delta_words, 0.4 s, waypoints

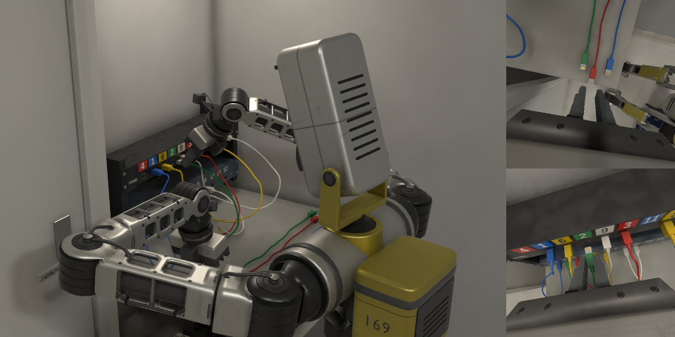R -152 620 1627, -54 77 33, 53 0 85, 13. L -93 764 1307, 12 97 21, 85 1 -53, 18. Base. Camera 832, 0 37 93, 100 0 0

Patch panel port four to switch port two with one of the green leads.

R left 4 down 1 away 1 ccw 1 close 13 L right 0 cw 1 B500500500
